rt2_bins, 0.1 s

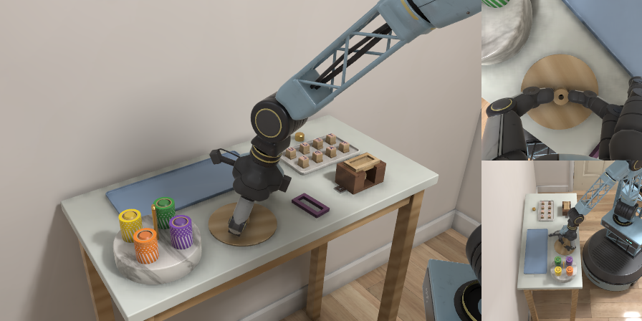R 562 -130 11, 29 -7 -96, -7 -100 5, 21, tips 0 -25 157, 30 121 160, 0 20 158, -30 120 161. Camera 368 702 676, 19 -83 -52, -98 -22 -1

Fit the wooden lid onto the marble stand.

0 128 128 131 128 128 128 246 128 129 128 128 126 129 128 127 128 128 126 130
